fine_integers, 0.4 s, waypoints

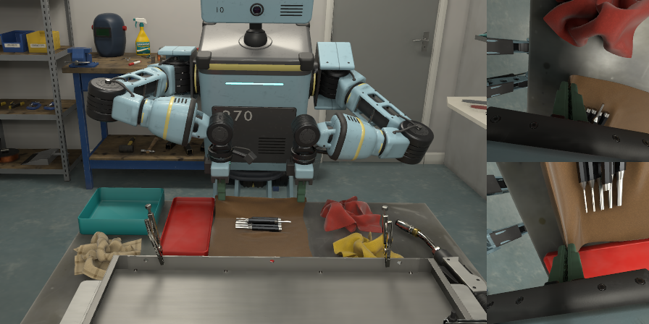R 337 -85 63, -14 0 -99, 99 0 -14, 3. L 333 139 61, -14 1 -99, 99 0 -14, 2. Base. Camera 1607 13 659, -93 -3 -36, -3 100 1
33722,-8527,6269,-21450,-21545,1444,287,33341,13915,6091,-21484,-21449,1449,245,0,0,0

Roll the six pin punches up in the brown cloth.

36945,-8534,7218,-20669,-20737,2995,569,36617,14013,7172,-20674,-20640,2933,0,-12,-8,1
